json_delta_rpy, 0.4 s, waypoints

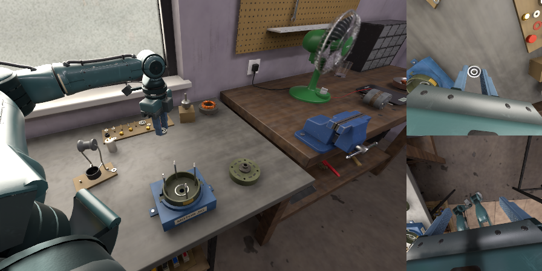R 351 -261 233, 1 0 -100, -37 -93 0, 110. L 435 435 124, 1 1 -100, 97 26 1, 29. Base. Camera 101 48 475, 66 44 -61, 55 -83 0

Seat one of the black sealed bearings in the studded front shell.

{"right": {"position": {"x": 0.0, "y": -0.1, "z": 0.0}}, "left": {"position": {"x": -79.6, "y": -128.0, "z": 35.9}, "rotation": {"roll": -0.3, "pitch": 0.4, "yaw": -0.2}, "grip": 0.00}, "base": {"forward": -0.1, "left": 0.1, "turn_left": 0.0}}
